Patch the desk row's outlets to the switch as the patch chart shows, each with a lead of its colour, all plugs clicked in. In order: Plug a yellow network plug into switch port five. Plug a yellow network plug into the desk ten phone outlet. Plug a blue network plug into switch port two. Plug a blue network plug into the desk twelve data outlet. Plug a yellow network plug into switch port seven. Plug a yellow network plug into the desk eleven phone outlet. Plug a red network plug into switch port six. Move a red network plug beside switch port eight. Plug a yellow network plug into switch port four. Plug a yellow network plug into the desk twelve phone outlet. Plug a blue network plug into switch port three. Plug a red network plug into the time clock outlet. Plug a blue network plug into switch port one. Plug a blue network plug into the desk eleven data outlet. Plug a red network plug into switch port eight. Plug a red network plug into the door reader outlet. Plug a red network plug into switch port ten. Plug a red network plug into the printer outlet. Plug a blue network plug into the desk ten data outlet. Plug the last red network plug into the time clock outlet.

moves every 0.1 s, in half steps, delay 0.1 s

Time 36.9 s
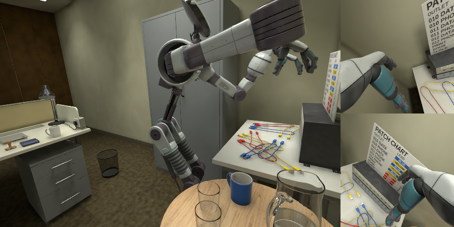C515 R652512466500600500593500464119t521486652i530630654m506630655e574477373 L719522571499600501407499536119t521514652i530370654m506370654e641560611

hold
R500490500e508520503 L500490500e498488510
R499470502500500497500e518544510 L499468502500500497500e492462529
R496452502e519548518 L497448500e487438540
R496446502498500499500e516540526 L497442500498500499500e484428537
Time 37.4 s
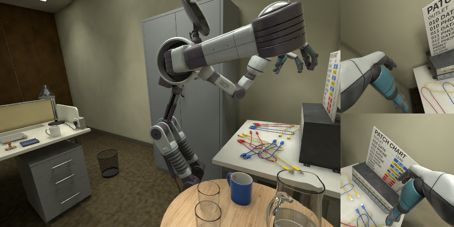C515 R652508466501600501593499464119t521486652i530630654m506630654e576485375 L719516571501600501407501537119t521514652i530370654m506370654e640553615

R496498502498500499500e495478497 L498506499
L500490503498500499500
hold
hold
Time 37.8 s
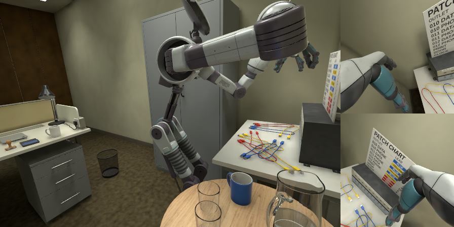C515 R651507466502600500593498464119t521486652i530630654m506630654e576482375 L719516571501600500407501537119t521514652i530370654m506370654e640554614

hold
L499500502 B499499499
B495495493
B487489484
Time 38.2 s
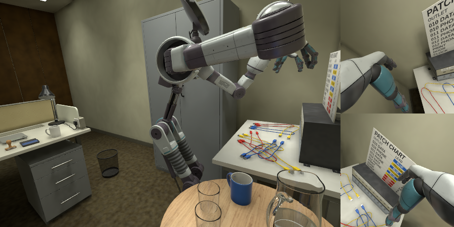C515 R651508465501600500593499463119t521486652i530630654m506630654e574483374 L718517570500600500407500537119t521514652i530370654m506370654e639554613

B479482473
B472475464
B466471459
B464470457
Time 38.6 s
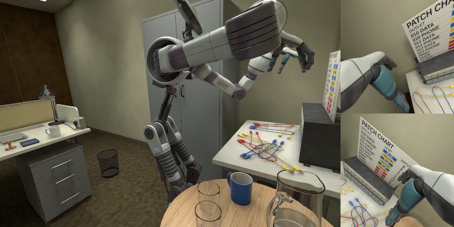C515 R629507447501600500589499454119t521486652i530630654m506630654e544483364 L707517544500600500411500546119t521514652i530370654m506370654e633554595

B464470456
B466472459
L505502503 B471476465
B478482473
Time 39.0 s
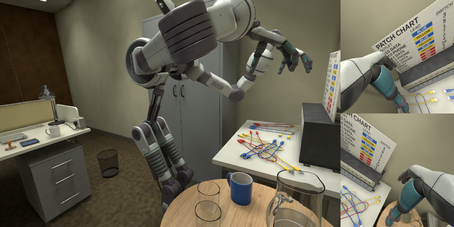C515 R598507428502600500583498444119t521486652i530630654m506630654e505483356 L688516514501600500418500557119t521514652i530370654m506370654e622554575

B486488482
hold
hold
hold
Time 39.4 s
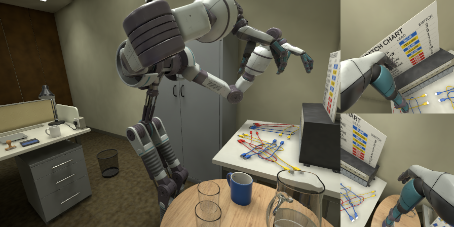C515 R591507424502600500581498441119t521486652i530630654m506630654e494483355 L683516507501600500420501559119t521514652i530370654m506370654e619554570

hold
hold
hold
hold
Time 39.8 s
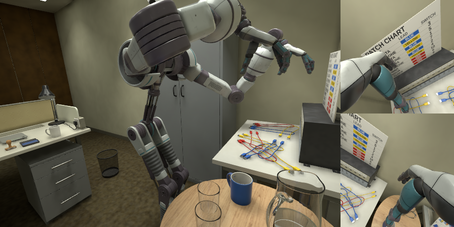C515 R591507424502600500581499441119t521486652i530630654m506630654e495483355 L684516508501600500420501559119t521514652i530370654m506370654e619554570

hold
hold
hold
hold
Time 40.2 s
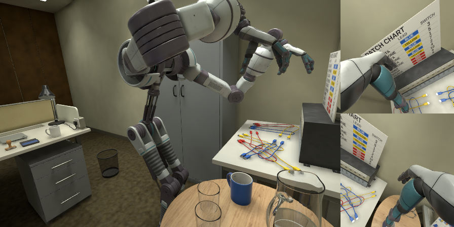C515 R592507424501600500581499441119t521486652i530630654m506630654e495483355 L684517508501600500420500559119t521514652i530370654m506370654e619554570

Li499500500m500508500
Li496500500m500539493
Li493500499m501567467
Li493500499m502560446
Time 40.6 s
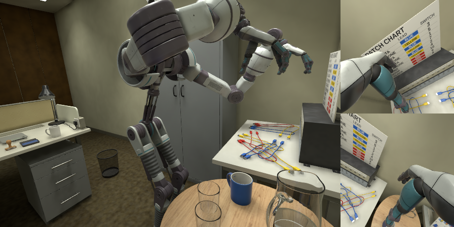C515 R591507424502600500581499441119t521486652i530630654m506630654e495483355 L684517508501600500420501559101t521514652i526371653m509414644e619554570

Li497499500m499533454
Lm501510473
Li498500500m501502489
hold
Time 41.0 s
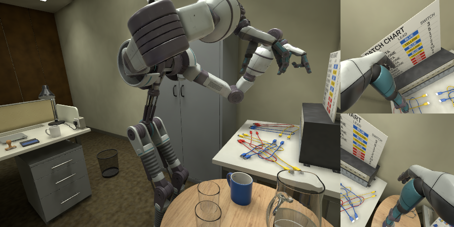C515 R592507424502600500581499441119t521486652i530630654m506630654e495483355 L684517508501600500420501559085t521514652i523371653m508446595e619554570

L499504502
L496528512499500502500e486508544
L493556524494500505500e470516589
L491584538486498510500e449538591
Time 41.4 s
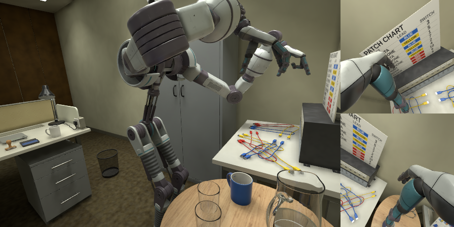C515 R592507423502600500581499441119t521486652i530630654m506630654e495483355 L683523510499600499419500559085t521514652i521370653m508446593e616556579

L490602542477498516500t500499500i500501500e430568561
L490614542472498519500t500496501i500504501e418586533
L493616539470498523500t500492502i500507502e413588513
L494616537468496524500t500490501i500509501e414582501
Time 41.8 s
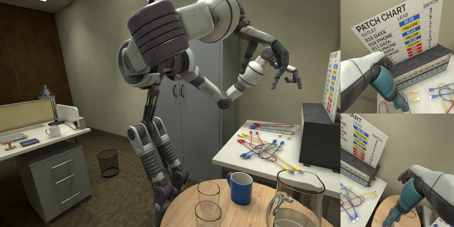C515 R592507424502600500581498441119t521486652i530630654m506630654e495483355 L680546518486597479418501558079t522510653i521375654m508446593e599572588

L493618534467496523500t500489501i500511501e417576493
L493620534467498523500t500489500i500510500e420570488
L494618533468498522500t500490500i500510500e427558483
L495622528472496519500t500491500i500510500e432548482
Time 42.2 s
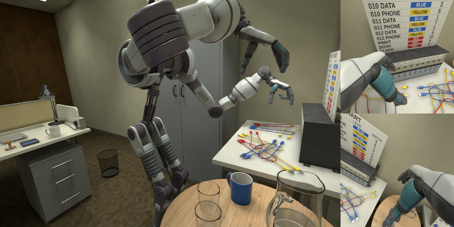C515 R592507424502600500581498441119t521486652i530630654m506630654e495483355 L678571525470584455417501556058t522496654i521389655m508446593e582588586

L496624524476496517500t500492498i500511494e439540482
L496612517484498513500t500491492i501510488e454530485
L498594510490500508500t501491487i502509484
L498572506t502491484i503508487
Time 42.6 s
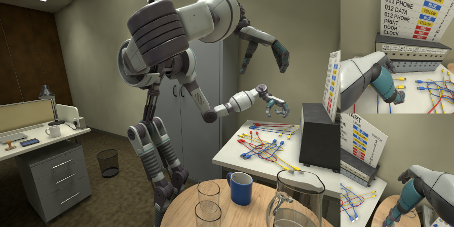C515 R592507424502600500581498441119t521486652i530630654m506630654e495483355 L677595528463573443416500555038t522483646i523404643m508446593e571595582

L499552504t502493487i502509493
L499526502t501493492i502509497
L500508500t500492497i501509499
Lt500490499
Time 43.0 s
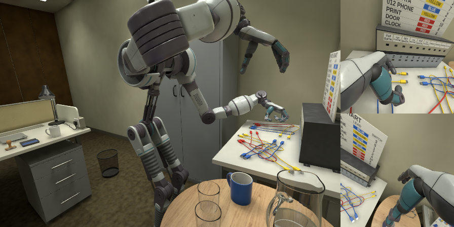C515 R592507424502600500581499441119t521486652i530630654m506630654e495483355 L677602529463573443416500555022t524473633i526415635m508446593e569596582

Li500505500
Lt500494500i500505500
Lt500494500
Lt500500499i501504498m500500499
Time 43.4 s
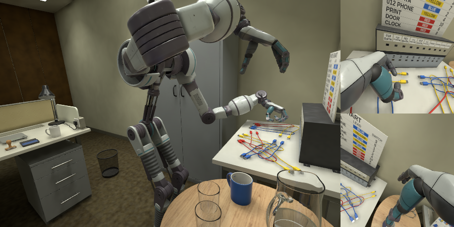C515 R592507424502600500581499441119t521486652i530630654m506630654e495483355 L677602529463573443416500555010t524464633i526421635m508446593e569596582

Lt500504500i500501500m501500500
Lt500501500
Lt500497500
L500500497
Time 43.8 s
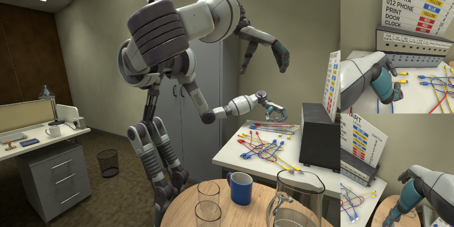C515 R592507424502600500581499441119t521486652i530630654m506630654e495483355 L677602529463573443416500555010t524464633i526422635m509446593e569596582

L503504485t501496498i501505498m499500499
L506508467t500500501i500500501m499500500
L508522454500498500500t500499501i500499501
L509540448
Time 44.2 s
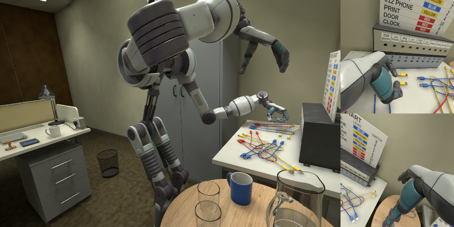C515 R592507424502600500581499441119t521486652i530630654m506630654e495483355 L678604523463573443416500554007t524462633i526423636m508446593e570596579

L507552459i500499500
L504552476
L502544490e493508483
L501532496
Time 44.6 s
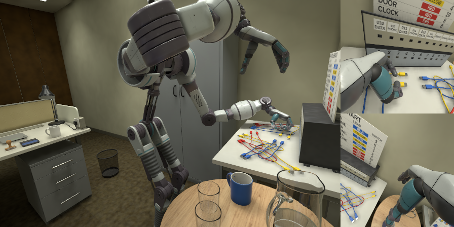C515 R592507424502600500581499441119t521486652i530630654m506630654e495483355 L679615516463573443416500554007t524461633i527422636m508446593e569598574

L501518498
hold
hold
hold
L493504493
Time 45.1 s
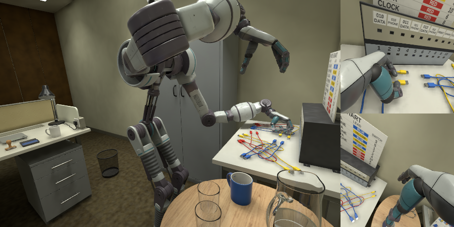C515 R592507424502600500581499441119t521486652i530630654m506630654e495483355 L679618516463573443416500554007t524461633i527422636m508446593e568598574

L488510486500502503500
L487516484
L491516489500500500500
L495514494
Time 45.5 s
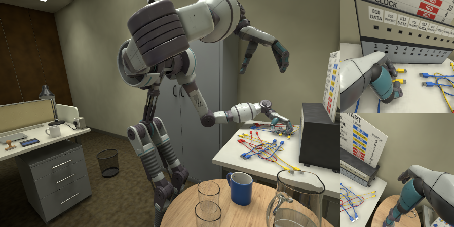C515 R592507424502600500581499441119t521486652i530630654m506630654e495483355 L677620513462573443416499555007t524461633i527422636m508446593e566599573

L497508498
L498504499
hold
Lt500498500i500502500
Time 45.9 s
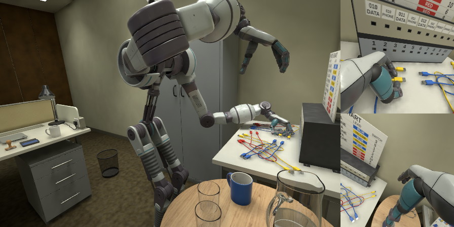C515 R592507424502600500581499441119t521486652i530630654m506630654e495483355 L676622513463573443416499554007t524461633i527422636m508446593e566600573

Lt500495500i501505500
hold
Lt499496500i500505500
Lt500498498i500504498
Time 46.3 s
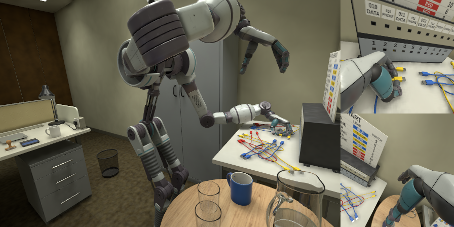C515 R592507424502600500581499441119t521486652i530630654m506630654e495483355 L676621513463573443416499554001t524458634i527426636m508446593e566600573

Lt501490494i502511494m500500497
Lt503482490i504518489m501501496
Lt503480490i504519489m501500496
Lm500500496
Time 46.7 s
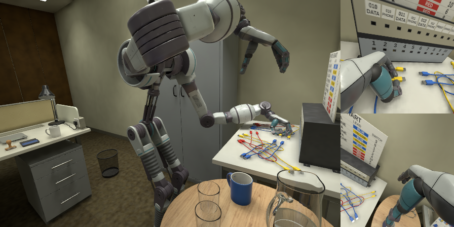C515 R592507424502600500581499441119t521486652i530630654m506630654e495483355 L676622513463573443416499554000t524457633i527428635m509447589e566600573

Lm500500496
Lm500500496
Lm500500496
hold
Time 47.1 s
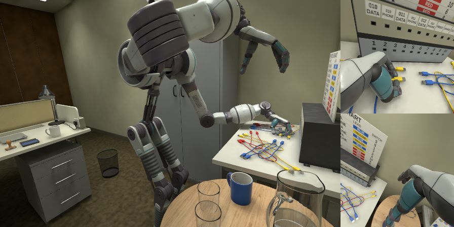C515 R592507424502600500581499441119t521486652i530630654m506630654e495483355 L676622513463573443416499554000t524457633i527428636m509446584e566600573

L500496500m500500496
L498476499500498500500
L496452499500492500500
L492444497500472500500m500498498
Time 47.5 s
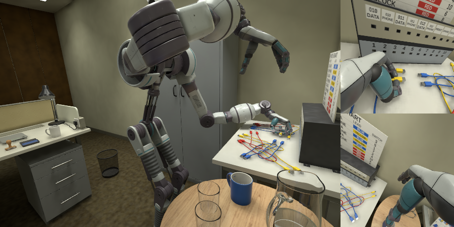C515 R592507424501600500581499441119t521486652i530630654m506630654e495483355 L676616513464573442415500552000t524457633i527428636m509446580e565600573

L486448495500454500500e432530472
L481454492499446502500e420534461
L481460489499444502500e421526491
L479468485500444500500e425516523
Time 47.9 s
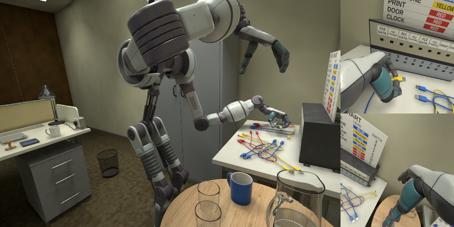C515 R591507424502600500581499441119t521486652i530630654m506630654e495483355 L674606511488573433401499516001t524457633i527428636m509444579e550606569

L478472482498446499500e432510528
L479478478498446499500e440510512
L478482472500444500500e450510494
L480488466500444500500e458510476
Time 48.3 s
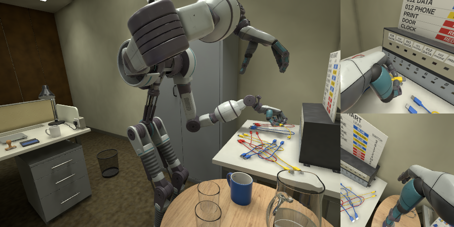C515 R592507424501600500581499441119t521486652i530630654m506630654e495483355 L670601507516573434403499475001t524457633i527428636m509444579e537608572

L483494461501444498500e467510460
L486506461501444498500e477508452
L491514460500444500500e494506449
L500520458500444500500e515502450
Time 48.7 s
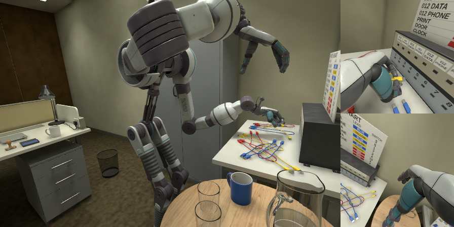C515 R591507424501600500581499441119t521486652i530630654m506630654e495483355 L668601500542573446422499438001t524457633i527428636m509444579e532610563

L507524459502446501500e536498455
L515524461502452501500e555494460
L524522466502460501500e565490470
L531518470502478501500e568486489
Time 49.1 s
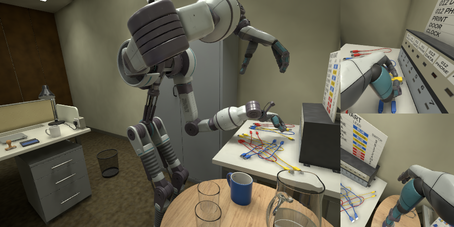C515 R592507424501600500581499441119t521486652i530630654m506630654e495483355 L672606492559572464449499414001t524457633i527428636m509444579e542609555

L530510475502492501500e563484507
L518504485e539490510
hold
L500500500
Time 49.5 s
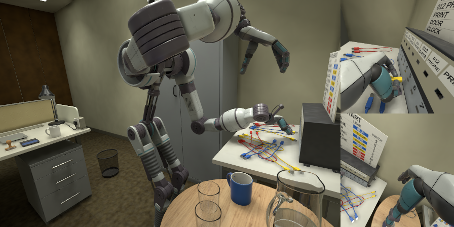C515 R592507424501600500581499441119t521486652i530630654m506630654e495483355 L676607489560573467452500412001t524457633i527428636m509444579e550606556

hold
hold
hold
L505500496502500504500e519496501
L507498493506498509500e539490500
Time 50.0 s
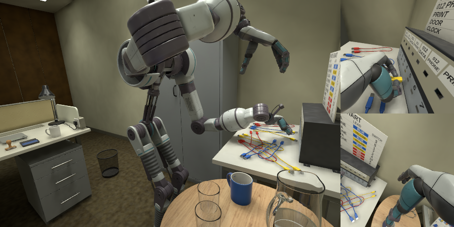C515 R592507424502600500581499441119t521486652i530630654m506630654e495483355 L676607489560573467452500412001t524457633i527428636m509444579e552606556

L509498491508496510500e546486498
L510498490e532488496
L510500492
L509500494
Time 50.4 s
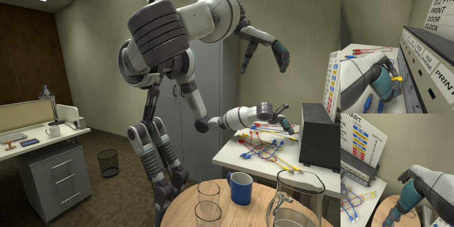C515 R592507424502600500581499441119t521486652i530630654m506630654e495483355 L678607487557577471454501411001t524457633i527428636m509444579e559604555

hold
L502498497500500500500
hold
hold
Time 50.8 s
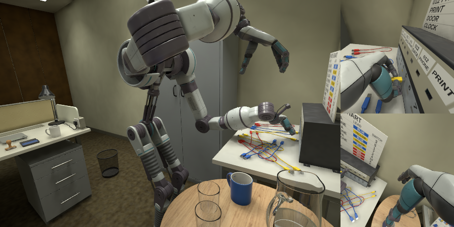C515 R591507424502600500581499441119t521486652i530630654m506630654e495483355 L679607487556577471454501411001t524457633i527427636m509444579e559604555

hold
L505500496
L509500491
L511500488
L510500490
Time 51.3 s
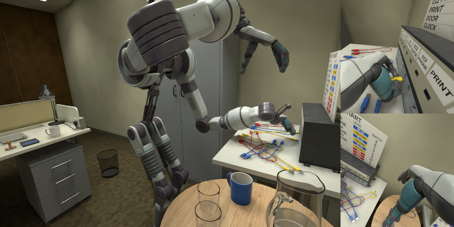C515 R591507424502600500581498441119t521486652i530630654m506630654e495483355 L680607486556577471454501411000t523457633i527427636m509444579e560604554

L512500489500500500500
L515500486
L516500484
L515502486500500500500
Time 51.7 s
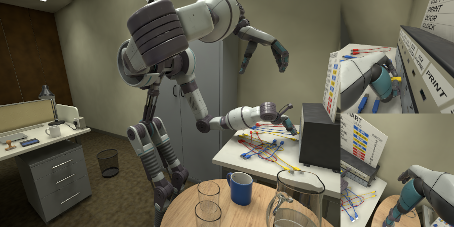C515 R591507424502600500581498441119t521486652i530630654m506630654e495483355 L681607485556577471454501411000t521456632i527427636m509444579e561603552

L511500488
hold
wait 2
L505500493t504487494i503514492
L500500497t501496498i501505498
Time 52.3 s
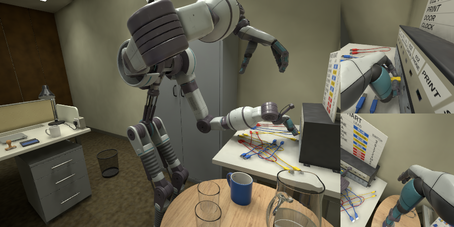C515 R591507424502600500581498441119t521486652i530630654m506630654e495483355 L682607485557577471455500411000t520456632i527427636m509444579e561603551

Lt500501500i500499500
hold
Lt500502500
Lt500502500i500500499
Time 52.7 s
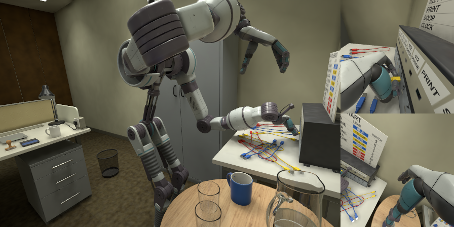C515 R592507424502600500581499441119t521486652i530630654m506630654e495483355 L682607484557577471454500411002t520457632i526424637m509444579e561603551

L499498502t500502500i500499499
L491478509t500501500e505498511
L487458522500502500500
L498462552500518497500t501500500i500499500m500501503
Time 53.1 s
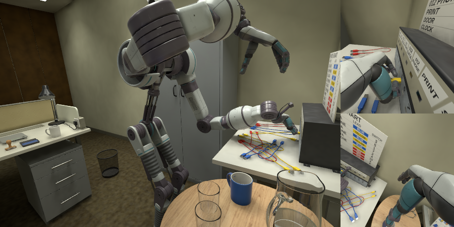C515 R592507424502600500581499441119t521486652i530630654m506630654e495483355 L680602486556577471454501411004t520458632i526424636m509444579e561603554

L512484574498536496500t503502501m500502508
L521516575496548495500i500499500m500502509e488486653
L521540564493550495500m500501509e486474656
L517554549495544497500t501501501m500499506
